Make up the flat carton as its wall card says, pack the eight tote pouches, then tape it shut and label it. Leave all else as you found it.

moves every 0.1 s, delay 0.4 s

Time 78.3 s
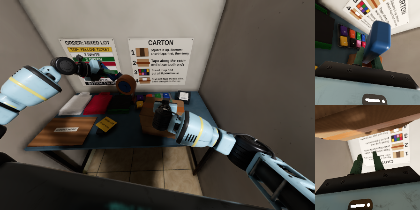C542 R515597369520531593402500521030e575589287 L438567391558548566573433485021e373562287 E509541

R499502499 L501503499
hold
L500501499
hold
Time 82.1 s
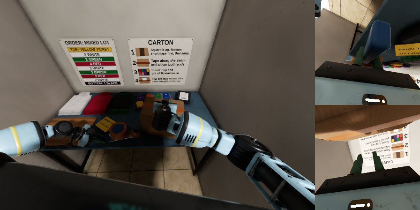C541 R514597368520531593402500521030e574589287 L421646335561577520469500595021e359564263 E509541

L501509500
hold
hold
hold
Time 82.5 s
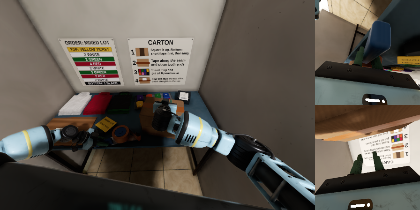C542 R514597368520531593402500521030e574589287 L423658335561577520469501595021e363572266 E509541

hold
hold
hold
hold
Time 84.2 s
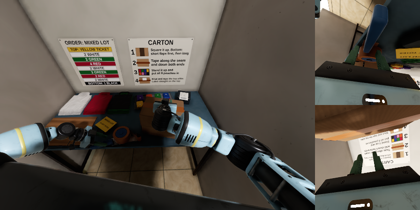C541 R514597369520531593402500521030e574589288 L421646335561577520469500595049e359563262 E509541

R498504498493497497470 L485496505494499507540
R497509496485493494500 L469493509488499515540
R497511495482490493500 L463492511487498520540
R496511494482488493500 L464494509488497521540
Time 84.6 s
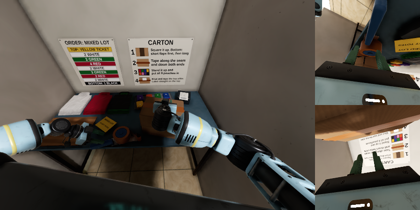C541 R514597368520531593402500521030e574589287 L421642334561577519469500595049e359562262 E509541

R495510493482487494500e507488505 L465494507492495522530
R495508493483488495500 L469495505496495521500
R497505496489492497500 L481497503498497514500
hold
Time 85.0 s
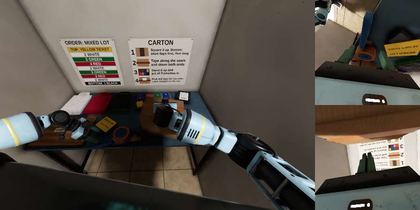C541 R513601367513548587401511509000e576586288 L409639338542590508466507594087e360562266 E509541

hold
hold
hold
L500500500
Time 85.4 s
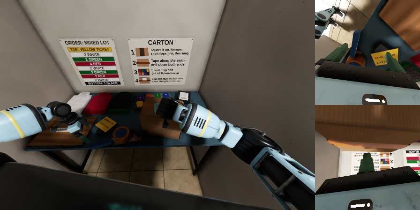C541 R511604364505563577402518491000e578583290 L398637340519598504459504591110e361562268 E509541

hold
R501500501
hold
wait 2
B501501498
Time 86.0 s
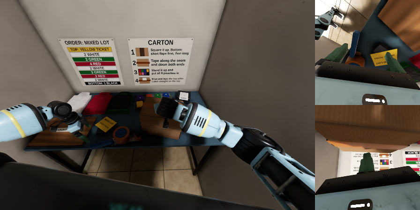C541 R512604365505563577402517491000e578583290 L398637340518598504460504591110e361562268 E509541

B502504492
B504509483
R499500501 B506513474
B509518466
B511522458
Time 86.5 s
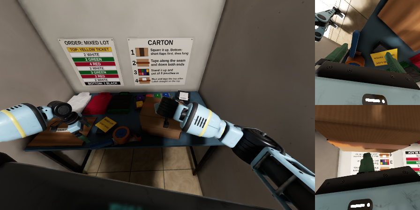C541 R512604365505563577402517491000e578583290 L398637340518598504460504591110e361562268 E509541

B513525450
B514528444
B516531439
B518534435
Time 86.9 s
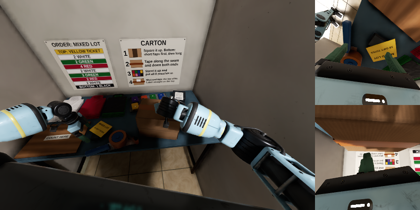C541 R512603365504563577402517491000e578583290 L398637340518598504460504591110e361562268 E509541

B519535431
B519536429
B519536427
B520536427
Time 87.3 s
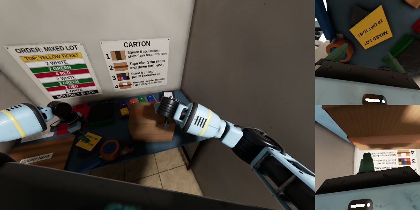C541 R512603365504563577402517491000e578583291 L398637340518598504460504591110e362562264 E509541

B520536428
B519536430
B518534434
B517532437
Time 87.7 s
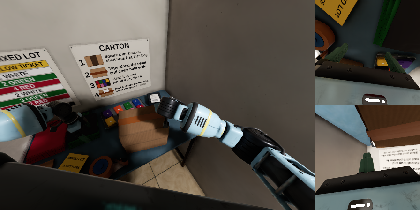C541 R512603365504563577402517491000e578583291 L398637340519598504460504591110e362562263 E509541

B515529443
B513525449
B511522456
B509519463
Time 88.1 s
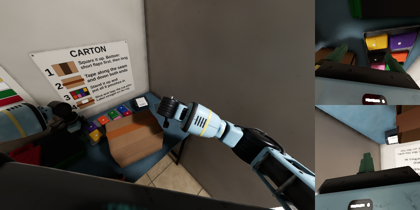C541 R512603365505563577402517491000e578583291 L398637340519598504460504591110e362562264 E509541

B507515471
B505510480
B503506489
hold
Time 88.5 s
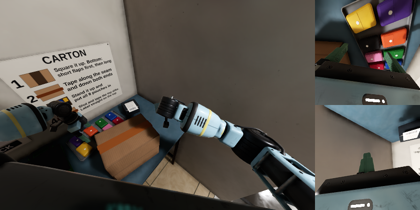C542 R512604365505563577402517491000e578583290 L398637340519598504460504591110e361562268 E509541

hold
hold
hold
hold
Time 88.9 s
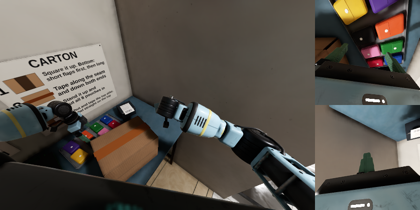C542 R512604365505563577402517491000e578583290 L398637340519598504460504591110e361562268 E509541

R496504495490491499500 L487499500503497511500
R492508490481482498500 L476498498508494521500
R490507487478478500500 L477498495515492522500
R489508485479477502500 L484501491520493517500
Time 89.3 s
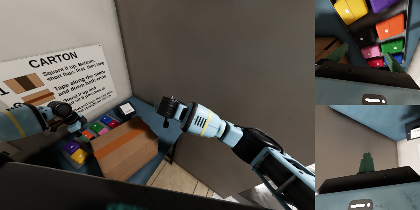C541 R512604365505563577402517491000e578583290 L398637340519598504460504591110e361562268 E509541

R489506486482478504500 L494501488523495508500
R490506487484479506500 L502502485525496501500
R491505489487482508500 L507502484524498496500
R492505491491486508500 L511502483520500493500
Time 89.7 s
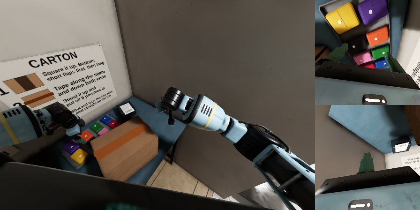C541 R508607360485583554410511459000e580580291 L389637338489596524453473584110e358558262 E509541

R493505492493489507500 L512502484517501491500
R494506492494490507500 L512502484515501489500
R494507493495491508500 L513501484513502488500
R495506494497492508500 L514501485512502487500
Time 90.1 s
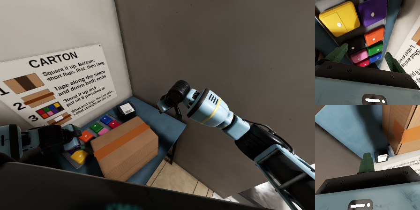C541 R504609355465588531424492436000e581580290 L391638332490583555448449569110e355550252 E509541

R495506495497493507500 L514501485511502487500
R494507495497494507500 L515501484509503486500
R494508495498494508500 L516500483508504485500
R494509494498495508500 L517500482508505484500
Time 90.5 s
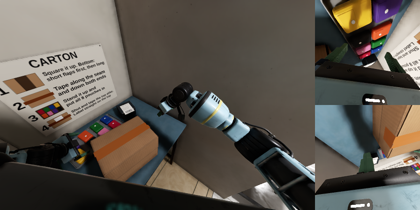C541 R501611352451585519435479427000e581584289 L397639325505570571440445559110e354546247 E509541

R495510494499495508500 L518500480507505483500
R494512494499495509500 L520499479506506481500
R494515495499496510500 L522498477505507480500
R493518494500496511500 L526497474503510477500
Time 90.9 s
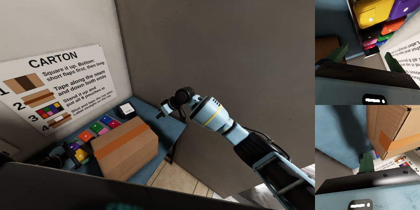C541 R499615350441580512444470423000e581588287 L403639317523557579432452555110e354546244 E509541

R492523494501496512500 L531495469501513474500
R492529494502498513500 L534493465498515473500
R491533494503499514500 L535490462496517473500
R494528495503500511500e497519484 L527491470495514480500
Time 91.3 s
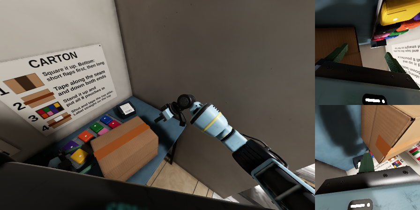C541 R496622347428569506456461419000e581595282 L414638306551539577426473562110e354548245 E509541

R497514498 L514496485497508490500
R500503500 L503499497
L500500500
hold
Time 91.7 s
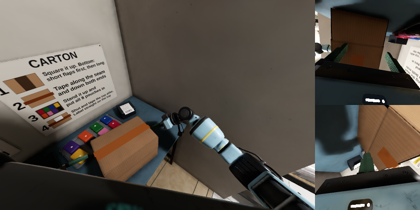C541 R493634345417556507464458417000e578604275 L426635293574522563436498576110e354552247 E509541

R498500498 L503500502
R494500494 L509499506
R491500491 L513499509
R491500490 L514499510
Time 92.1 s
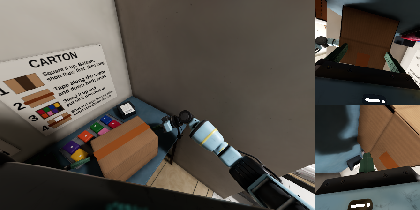C541 R493634345417555508464458417000e579605275 L427634292576521561437500578110e354552248 E509541

R491500490 L514499510
R491500490 L514499509
R493500493 L511499506
hold
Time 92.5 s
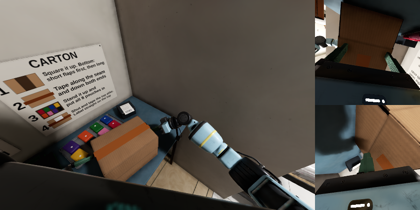C541 R490634342417555508464458417000e578606274 L431634295576521561437500578110e354554249 E509541

R496500497499500501500
hold
hold
R495488498 L505487502
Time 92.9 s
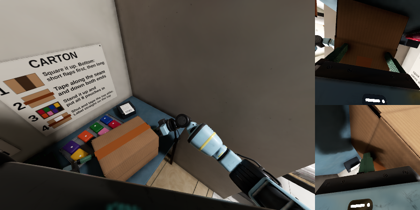C541 R488634340417556508463458417000e579607273 L435634297575521562436500577110e355556250 E509541

R495475498 L505474502503502500500
R495467498 L504468504517504503500
R495471499 L504471505531507506500
R494481500 L504481505536507510500
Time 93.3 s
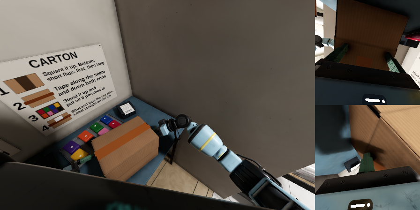C541 R488631340417556509463458417000e579607272 L435630297575521562436500577110e354555249 E509541

R494492500 L505492504535506514500
R494498500 L504499504532505518500
R495498500500500501500 L504500504529505521500
R494498499 L504499505528504523500
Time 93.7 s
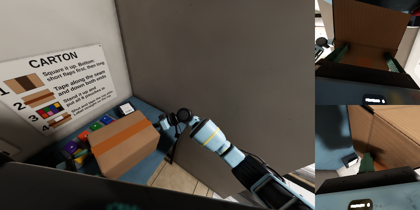C541 R488622340417556509463458417000e581603276 L434621299576505564440467573110e354552248 E509541

R494499499 L504499505527504523500
R493498500 L504500504528504523500
R493498500 L504501504528504523500
R494497500499500501500 L503501505527503523500
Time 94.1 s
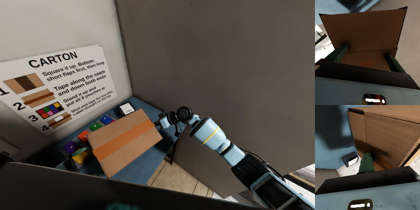C541 R488622341418556510462458417000e581603276 L434621300577499564458424550110e354555250 E509541

R494498499 L503501505527503524500
R494497499 L503501505527503524500
R494498499 L503501505527503524500
R493497500 L503501506527502523500
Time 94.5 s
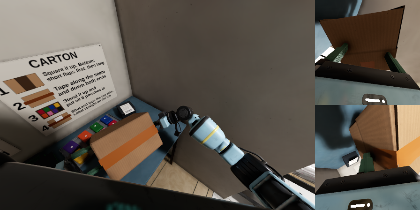C541 R488622343418556510461458418000e580603276 L434620301578498562487402513110e355555250 E509541

R493499500 L503502506527502524500
R494503499499500502500 L503506506527501524500
R494508498 L502511506527501524500
R494511498 L502514506527501523500
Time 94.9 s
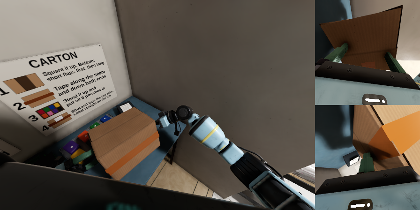C541 R488622344418556511461458418000e579602277 L434620303579498561518406473110e355555250 E509541

R494511499 L502514507527501524500
R494511499 L502514507525501526500
R494511498 L501514507523501529500
R494512498499500501500 L500516506520502534500
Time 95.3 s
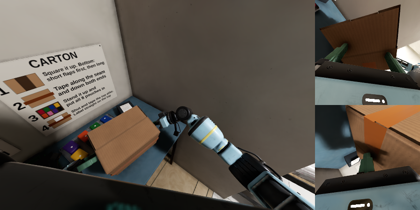C541 R488626345418556512460458418000e578603276 L434624304581498559544435438110e355558252 E509541

R495514499 L500518506516503535500
R495522498 L500526504510502524500
R495530498 L501533502e505517514
R496530497 L501529503
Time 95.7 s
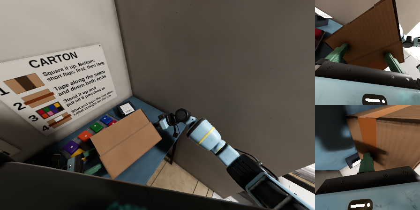C541 R487632346418556512460458419000e576605276 L434630306581512557559487420110e355558252 E509541

R497517498 L501515504
R497507497 L502506502
hold
hold
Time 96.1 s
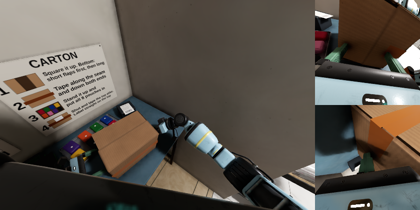C541 R487641346418555512460457419000e573607274 L434640306579520557559499419110e357561255 E509541

hold
R505503503 L494500496
R512500509 L486497490
R515490512 L483489488
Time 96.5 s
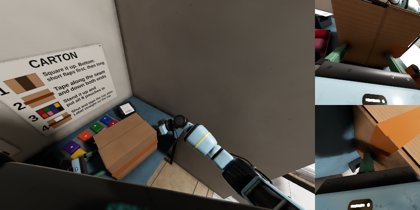C541 R487641346417555512460457419000e573607274 L433641306579520558559500419110e357563256 E509541

R513480510 L484480488
R509469506 L486469490
R505462504e513486508 L489463492
R502474501 L494474495
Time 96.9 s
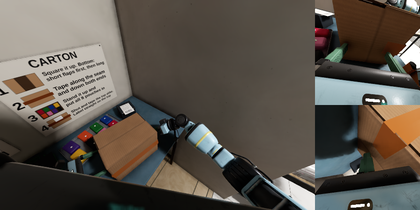C541 R491640349417555511461457419000e574606275 L429639303579520558559500419110e356559253 E509541

R501491500 L498491498
R499501500
L500500501500500500500
L500500500
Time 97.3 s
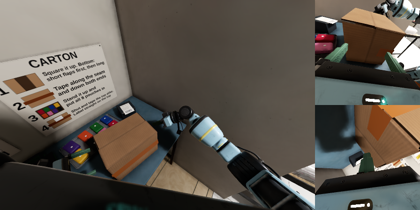C541 R494627351417555511460458419000e578601278 L424627300579521558559500419110e353547244 E509541

L500501500499500499500
R500504499500499500500 L502504498491498491500
R500507500 L504506497483496483500
R501508500500499500500 L505508496479495480500
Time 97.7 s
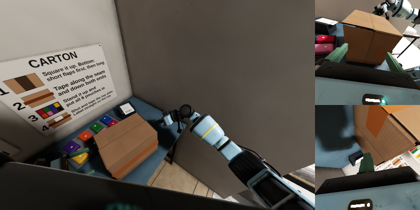C541 R494627351417555511461457419000e578601278 L424626300579521558559500419110e353547243 E509541

R501507500 L505508496479495479500
R501508499500498500500 L505508496479495479500
R501509499 L505507497478495479500
R501508499500499500500 L505507497478495479500
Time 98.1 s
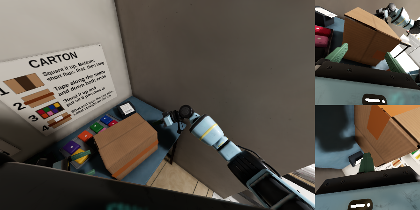C541 R494630351417555510462457418000e577602278 L426629298580517557559472425110e354550246 E509541

R501508499500499500500 L505508497479495479500
R501508500500498500500 L504508496479495479500
R501508500 L504508496479495479500
R500508499501499500500 L504508497479495480500
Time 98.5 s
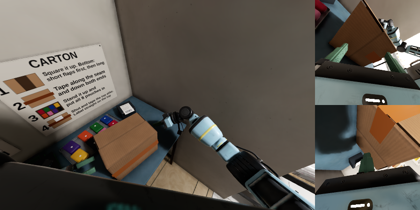C541 R494633350417555508463457417000e576602278 L428632297581510558548432444110e355556250 E509541

R500508499501499501500 L505508497479496480500
R501508499500498500500 L505508497478495479500
R501507500 L504508497480495480500
R501504500500499500500 L502504498487497488500
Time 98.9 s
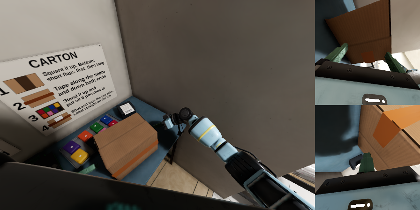C541 R494636350417555507465458416000e575603278 L429635296579504561525407472110e356562253 E509541

hold
R500500500 L500500500500500500500
hold
hold
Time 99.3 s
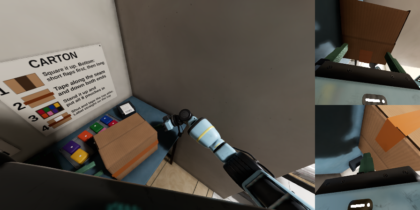C541 R495639350417555505467458416000e574603278 L431638294576500565500400500110e358567255 E509541

R496500496 L505500504
R491501492 L510501509
R489502491500501500500 L513500511e504506509
R489501491 L513500511
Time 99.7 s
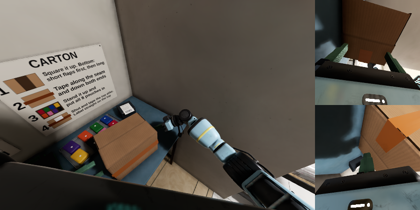C541 R495639350416555505467458416000e574603278 L431638295576500565500400500110e358567255 E509541

R490501491 L513500511
R491501492 L511500510
R494501495 L507500506
hold
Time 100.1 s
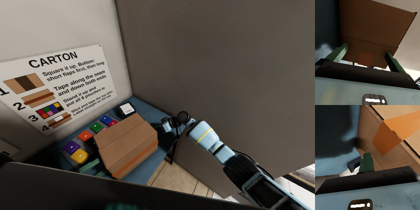C541 R490640346417555506466458416000e574605276 L436638299576500565500400500110e359569258 E509541

R495500496499499500500
L503501502499501501500
hold
hold
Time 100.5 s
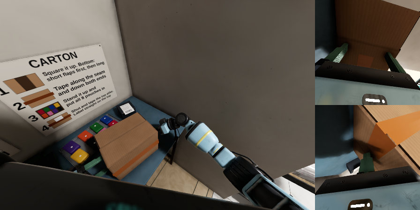C541 R489640345417555507465458416000e574606275 L438638301576499565499400499110e360571259 E509541

R495494496 L503494503
R494486496 L503487504500500503500
R493478497 L502481505508501510500
R493475497499499501500 L501478505517501517500
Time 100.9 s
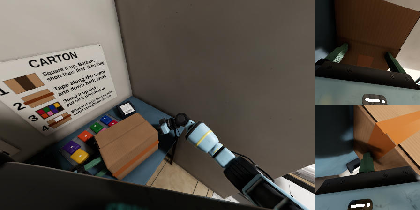C541 R489640345417556507465458416000e574606275 L438638301577498564499400499110e360571259 E509541

R492477498499500501500 L500480506521501520500
R492481498 L500485507522501521500
R492486498 L500489507522502522500
R492489498499499502500 L500492507523502522500
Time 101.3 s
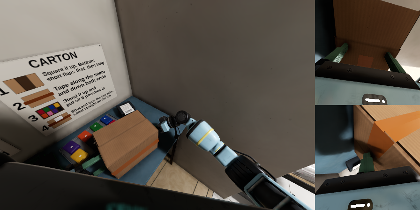C541 R489633345418556507464459416000e576604276 L438631301577498564510402485110e357565256 E509541

R492493498499500502500 L500496506523501521500
R492497497 L500499507523501520500
R492501497 L500503507523501521500
R492505497499499501500 L499506507523501521500
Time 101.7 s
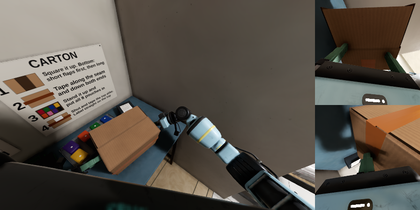C541 R488627346418556509463459417000e576603277 L436625303578499562536419454110e356560253 E509541

R492509497 L500510507523500520500
R492512497499500501500 L500513507524500520500
R492515497 L499516507524500519500
R493519497 L499519507521500519500
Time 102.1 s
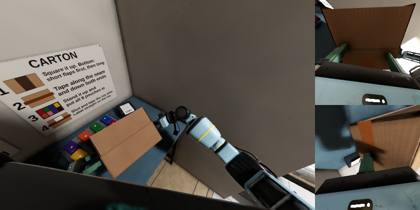C541 R487628347418556510462459417000e575603277 L435626304579499561553452430110e356560253 E509541

R494524497 L501524506509500518500
R494527496e491504498 L502527504496500517500
R494520495 L502520504492499513500
R494512495 L502514503493498509500
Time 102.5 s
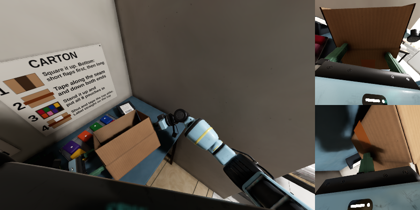C541 R487634348418555511461459417000e573605276 L434633305580500560560494420110e357564256 E509541

R493506495
L502502504498498501500
hold
hold
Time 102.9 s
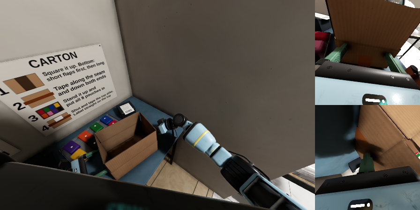C541 R486643348417555511461459418000e571606275 L434641305579519559560501420110e357563255 E509541

R502501501 L495500498
R510498507 L487497492
R515490512 L483490488
R514480511 L484481487
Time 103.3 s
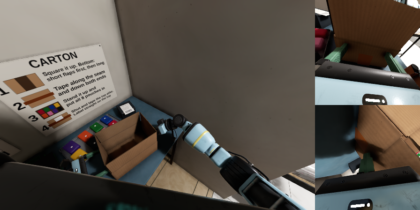C541 R486643348417555511461459418000e571606276 L434642306579520558560500420110e357563255 E509541

R509469507 L486469489
R505462504 L489462492
R502472501 L493474496
L498491498
